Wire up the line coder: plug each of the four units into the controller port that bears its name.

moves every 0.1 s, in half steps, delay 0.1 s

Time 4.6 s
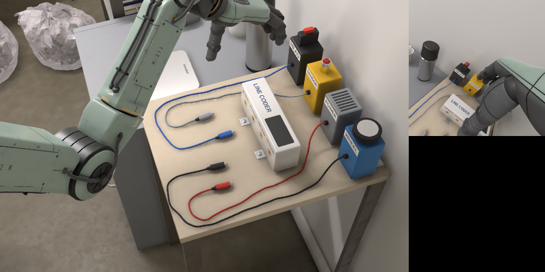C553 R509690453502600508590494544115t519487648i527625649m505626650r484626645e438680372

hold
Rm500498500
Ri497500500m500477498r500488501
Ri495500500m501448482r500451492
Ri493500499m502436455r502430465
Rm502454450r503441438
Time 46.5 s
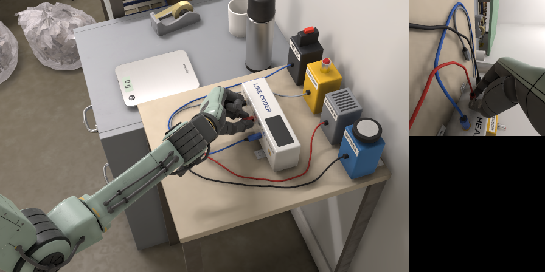C553 R511745445576559527469497595000t519543649i522569651m508554576r486551568e420694341

hold
R496500499t502519494i503481493
Rt499500500i500499500m500500501
R494500499t500499500i500501500
R494498499
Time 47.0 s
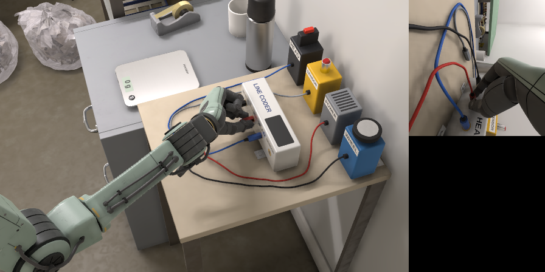C553 R511745445576559527469497595002t519541649i521570651m508554576r486551568e420694341

R496494499t501500499i500500499
R494490499i500501499
R475480495t501496499i500505499r500500501
R453472494500498500500t500494500i499507500m500498504r500498506
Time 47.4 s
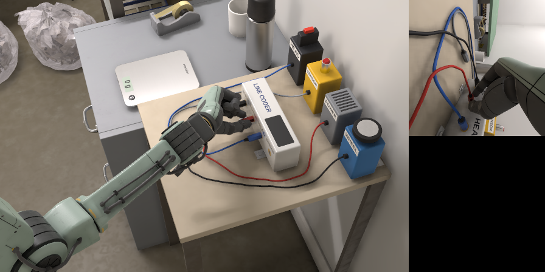C553 R509743445576559527469497595003t519541648i522571650m508554577r486551568e419695340

R435476513500486500500t500496500i499505500m500499504r500499506
R426484534500472500500m500499509r500499507
R430498548500468500500r500499506
R440510551500470500500i500499500m500501505r500499505
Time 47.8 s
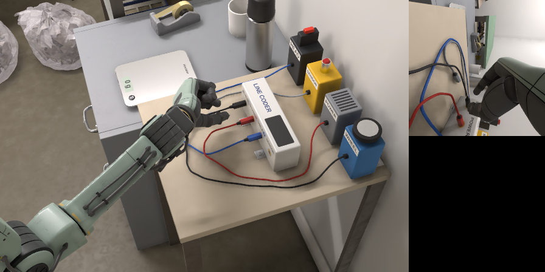C553 R494739449572559537456497590010t519536648i521577650m508552584r486550575e414696337

R451516539502476500500m500500503r500499503
R461518525502486502500m500500503
R478512513500492502500r500500501
hold
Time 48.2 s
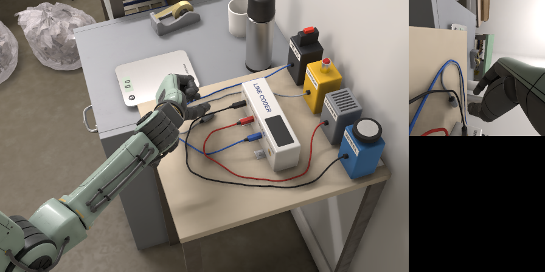C553 R484742458566559547444497583009t519536648i521577650m508552588r486548579e414695339

R500500500500500500500m500500501
hold
hold
R509510507500498500500
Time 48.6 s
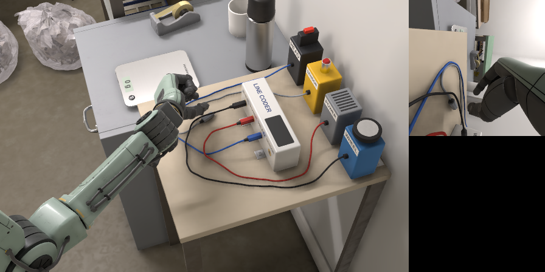C553 R483742458566559548443497582009t519536648i521576650m508552589r486549580e414695339

R518520514500496500500
R519524509500494500500
R516526498500494500500
R510524483500496500500
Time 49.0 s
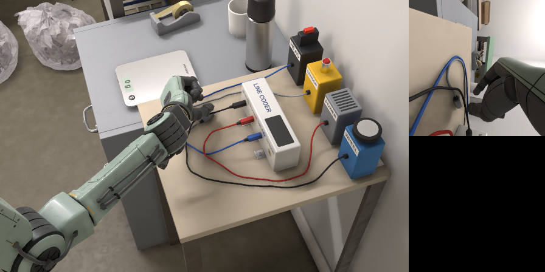C553 R487747460564559550440497580009t519536648i521576650m508552589r486549580e418694342

R505518475
R503518475
R502520482t501500501
R501518490
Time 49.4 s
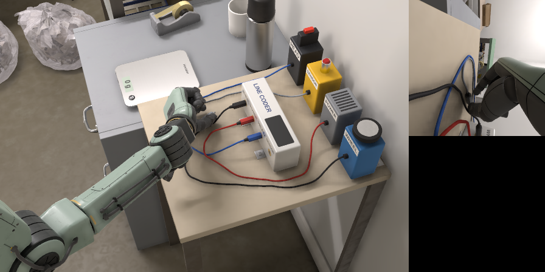C553 R488751455563559551439497580009t519536648i521576650m508552589r486549580e418695341

R499514496
hold
hold
hold
